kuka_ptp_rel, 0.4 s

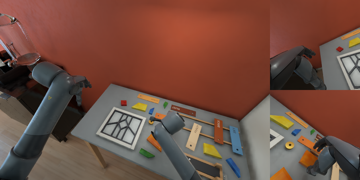R joints -1 13 -31 108 -20 -80 57, 505 -161 51, -1 0 -100, 92 -40 -1, 64, tips 17 6 123, 27 87 125, 6 87 124, -13 40 67. L joints 12 34 -6 126 25 -94 26, 540 277 243, 0 0 -100, -100 0 0, 96, tips 17 13 122, 29 -106 123, 6 -107 125, -18 -107 121. Torso joints 725. Base. Camera 132 4 683, 71 4 -70, 5 -100 0

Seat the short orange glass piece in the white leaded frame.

R: PTP_REL {A1 -1.19, A2 -0.14, A3 -0.48, A4 -3.30, A5 -1.79, A6 3.77, A7 2.75}
R: GRIP(52.7)
R: SET_thumb({thumb_x -0.1, thumb_y 6.6, thumb_z 0.3})
R: SET_index({index_x -0.2, index_y -5.2, index_z 0.0})
R: SET_middle({middle_x 0.0, middle_y -4.9, middle_z -0.2})
